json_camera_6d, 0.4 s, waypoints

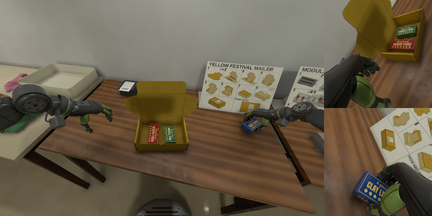R 504 95 670, -1 71 71, -50 -61 61, 51, tips 16 12 124, 21 78 125, 4 78 125, -12 78 122, -28 77 109. L -259 68 500, 0 70 72, -71 50 -50, 69, tips 15 -5 125, 21 -89 125, 5 -89 125, -13 -89 122, -26 -87 110. Base. Head 0 45. Camera 584, 0 -71 -71
{"right": {"position": [0.504, 0.095, 0.670], "rotation": [-0.863, 0.354, -0.360, -0.504, -0.613, 0.608], "gripper": 0.051, "thumb": [0.016, 0.012, 0.124], "index": [0.021, 0.078, 0.125], "middle": [0.004, 0.078, 0.125], "ring": [-0.012, 0.078, 0.122], "little": [-0.028, 0.077, 0.109]}, "left": {"position": [-0.259, 0.068, 0.500], "rotation": [0.707, 0.509, -0.492, -0.707, 0.504, -0.496], "gripper": 0.069, "thumb": [0.015, -0.005, 0.125], "index": [0.021, -0.089, 0.125], "middle": [0.005, -0.089, 0.125], "ring": [-0.013, -0.089, 0.122], "little": [-0.026, -0.087, 0.110]}, "base": [0.000, 0.000, 0.000], "head": [-0.001, 0.785]}

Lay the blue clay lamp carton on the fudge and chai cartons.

{"right": {"position": [0.504, 0.058, 0.634], "rotation": [-0.864, 0.353, -0.360, -0.504, -0.614, 0.608], "gripper": 0.036, "thumb": [0.015, 0.027, 0.122], "index": [0.021, 0.069, 0.124], "middle": [0.004, 0.075, 0.124], "ring": [-0.013, 0.075, 0.121], "little": [-0.027, 0.076, 0.109]}, "left": {"position": [-0.260, 0.068, 0.500], "rotation": [0.707, 0.509, -0.491, -0.707, 0.505, -0.495], "gripper": 0.069, "thumb": [0.015, -0.004, 0.125], "index": [0.021, -0.089, 0.125], "middle": [0.005, -0.089, 0.125], "ring": [-0.013, -0.089, 0.122], "little": [-0.028, -0.092, 0.108]}, "base": [0.000, 0.000, 0.000], "head": [-0.001, 0.785]}
